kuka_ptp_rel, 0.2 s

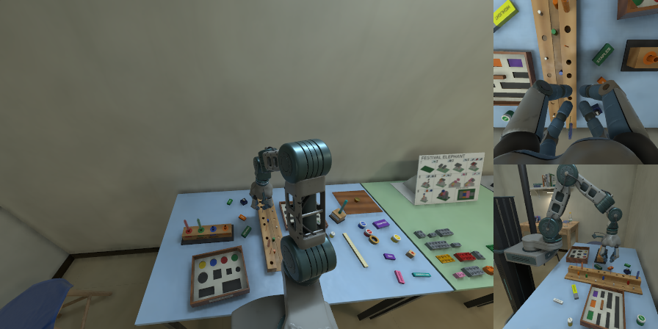R joints 9 -21 17 118 0 45 -33, 555 46 898, 0 0 -100, 71 71 0, 24, tips 0 -22 157, 22 0 157, 0 22 157, -22 0 157. Torso joints 584. Base. Camera 26 157 1569, 79 -6 -61, -8 -100 0

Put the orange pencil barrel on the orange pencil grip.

PTP_REL {A1 7.50, A2 -11.01, A3 -1.00, A4 1.98, A5 0.01, A6 -0.97, A7 3.51}
GRIP(25.0)
